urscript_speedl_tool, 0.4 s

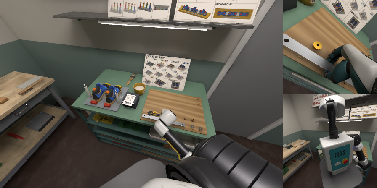R 155 681 411, -1 100 0, 26 0 96, 22, tips 15 29 124, 23 66 125, 6 66 125, -10 40 63, -21 39 56. Base. Head -30 45. Camera 710, 0 71 71, 100 0 0

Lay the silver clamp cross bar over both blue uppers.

speedl(in_tool([0.001, 0.000, -0.009, 0.00, 0.00, 0.00]), a=5)
rq_move(236)
set_thumb([0.000, 0.000, 0.000])
set_index([0.000, -0.003, -0.001])
set_middle([0.000, -0.003, 0.000])
set_ring([0.000, 0.000, -0.006])
set_little([-0.001, 0.001, -0.005])
set_base([0.000, 0.000, 0.000])
set_head([0.00, 0.00])
